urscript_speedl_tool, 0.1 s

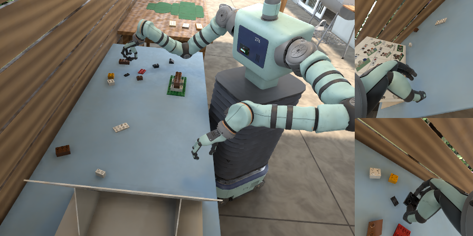R -210 612 1195, 4 99 -10, -93 7 37, 17, tips 14 19 91, 14 58 91, 5 38 53. L 146 617 543, 0 100 0, 96 0 29, 41, tips 12 -12 104, 18 -66 105, 3 -66 106. Base. Camera 1448, 6 65 76, 100 -9 0

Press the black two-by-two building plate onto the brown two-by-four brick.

speedl(in_tool([0.025, -0.227, -0.017, 0.10, 0.01, -0.22]), a=5) # right
rq_move(251) # right
set_thumb([0.000, 0.000, 0.000]) # right
set_index([0.000, 0.000, 0.000]) # right
set_middle([0.000, 0.000, 0.000]) # right
speedl(in_tool([0.000, 0.000, 0.000, 0.00, 0.00, 0.00]), a=5) # left
rq_move(125) # left
set_thumb([0.000, 0.000, 0.000]) # left
set_index([0.000, 0.000, 0.000]) # left
set_middle([0.000, 0.000, 0.000]) # left
set_base([0.000, 0.000, 0.00])
